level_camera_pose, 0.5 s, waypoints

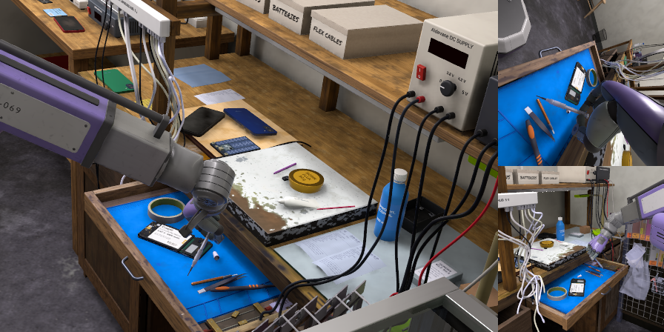R 10 833 1201, 44 87 20, -63 14 77, 0, tips 18 38 104, 19 55 103, 7 33 71, -7 29 64, -17 31 57. Camera 934, 5 48 88, 99 -10 0
R502708550544587520437514577000t500500500i500500500m500500500r500500500l500500500

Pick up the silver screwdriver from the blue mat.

R504707553561574528458499591000t501507496i501494496r500500499l501500500
